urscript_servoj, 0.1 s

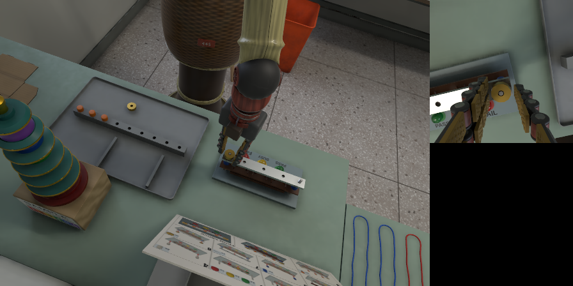R joints -9 32 35 78 0 34 36, 636 99 108, -1 0 -100, -46 -89 0, 36. Torso joints 340. Base. Camera 1016 -1 743, -53 8 -84, -6 99 13
servoj([-0.1590, 0.5631, 0.6153, 1.3641, 0.0067, 0.6003, 0.6271])
rq_move(185)
set_torso([0.340])
set_base([0.000, 0.000, 0.0000])

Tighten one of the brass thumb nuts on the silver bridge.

servoj([-0.1625, 0.5640, 0.6162, 1.3639, -0.0029, 0.5985, 0.1316])
